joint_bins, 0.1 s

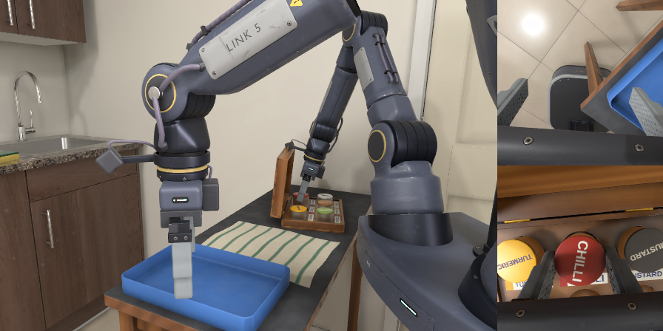R joints 86 18 6 114 24 23 -84, 172 -574 71, 26 -9 -96, -34 -94 0, 51. L joints -21 43 -1 84 -21 62 31, 510 64 182, 0 0 -100, 0 -100 0, 110. Torso joints 522. Base. Camera 481 501 411, -12 -97 -21, -99 12 1

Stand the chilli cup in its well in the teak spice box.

130 132 130 128 130 124 124 92 128 128 128 128 128 128 128 255 128 128 128 128
